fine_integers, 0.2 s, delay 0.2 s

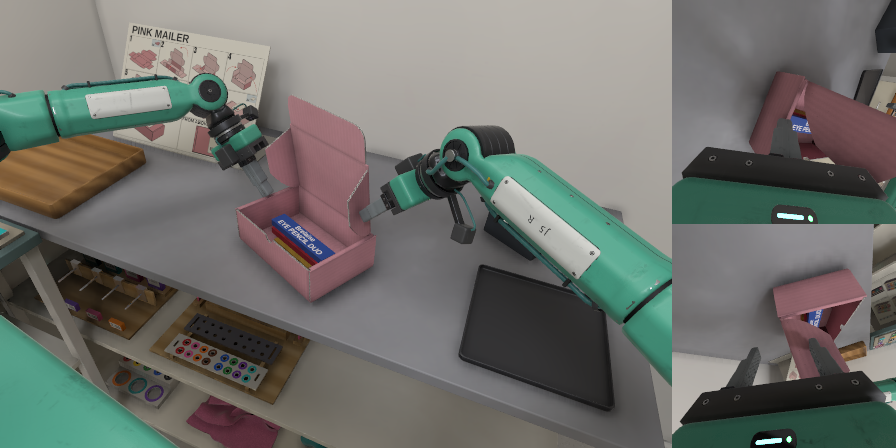R 665 -1 1001, 18 62 -76, -94 34 6, 72. L 673 261 934, 3 -60 -80, -3 -80 60, 0. Base. Camera 99 -220 1423, 69 38 -61, 51 -86 4
66475,-80,100076,-14333,20869,5919,7176,67272,26113,93385,24942,-291,456,0,0,0,0

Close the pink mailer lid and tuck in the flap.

68083,3961,99751,-13398,19077,7200,3206,67172,25925,92358,25048,-313,406,12,1,5,0
